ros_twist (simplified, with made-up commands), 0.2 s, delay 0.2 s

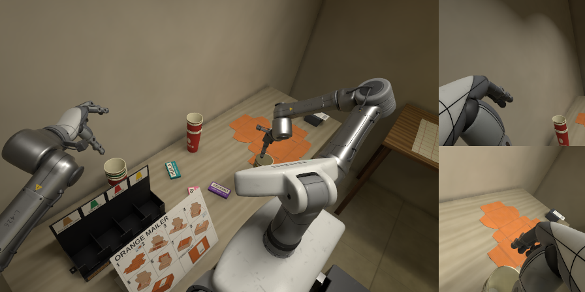R 390 -574 316, 12 12 -99, 37 -93 -6, 104, tips 9 -10 133, 25 112 135, 6 113 135, -11 113 131. L 615 63 630, 8 -61 -78, -73 50 -47, 104, tips 9 10 133, 26 -112 135, 6 -113 135, -11 -43 72. Base. Camera 22 317 1164, 42 -60 -69, -74 -66 12

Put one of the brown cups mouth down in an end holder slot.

right_twist: {linear: {x: -0.011, y: -0.009, z: -0.003}, angular: {x: -0.03, y: 0.03, z: -0.01}}
right_gripper: {position: 0.104}
right_thumb: {thumb_x: 0.000, thumb_y: 0.000, thumb_z: 0.000}
right_index: {index_x: 0.000, index_y: 0.000, index_z: 0.000}
right_middle: {middle_x: 0.000, middle_y: 0.000, middle_z: 0.000}
right_ring: {ring_x: 0.000, ring_y: 0.000, ring_z: 0.000}
left_twist: {linear: {x: 0.000, y: 0.000, z: 0.000}, angular: {x: 0.00, y: 0.00, z: 0.00}}
left_gripper: {position: 0.104}
left_thumb: {thumb_x: 0.000, thumb_y: 0.000, thumb_z: 0.000}
left_index: {index_x: 0.000, index_y: 0.000, index_z: 0.000}
left_middle: {middle_x: 0.000, middle_y: 0.000, middle_z: 0.000}
left_ring: {ring_x: 0.000, ring_y: 0.000, ring_z: 0.000}
cmd_vel: {linear: {x: 0.000, y: 0.000}, angular: {z: 0.00}}
